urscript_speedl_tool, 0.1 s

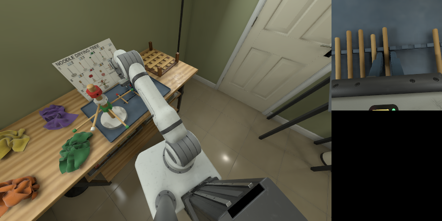R -252 647 610, 40 85 -35, -65 0 -76, 16. Base. Camera 673, 0 84 55, 100 0 0

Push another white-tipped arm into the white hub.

speedl(in_tool([0.000, 0.000, 0.000, 0.00, 0.00, 0.00]), a=5)
rq_move(217)
set_base([0.000, 0.000, 0.00])
